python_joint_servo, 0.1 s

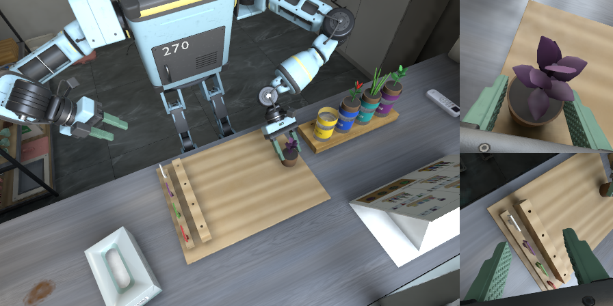R joints 47 75 -10 121 115 -89 54, 367 -313 284, 0 58 -81, 25 79 56, 56. L joints 96 39 -114 116 13 -74 -72, 516 177 57, 74 5 -67, 8 -100 1, 59. Torso joints 454. Base. Camera 960 -186 841, -56 18 -81, 40 91 -7
right.servo_j([0.813, 1.311, -0.168, 2.107, 2.010, -1.555, 0.950])
right.gripper.move(0.056)
left.servo_j([1.684, 0.676, -1.997, 2.024, 0.220, -1.292, -1.251])
left.gripper.move(0.059)
torso.move(0.454)
base.move(0.000, 0.000, 0.000)

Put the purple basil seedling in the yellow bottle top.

left.servo_j([1.684, 0.677, -1.997, 2.025, 0.219, -1.292, -1.251])
left.gripper.move(0.056)
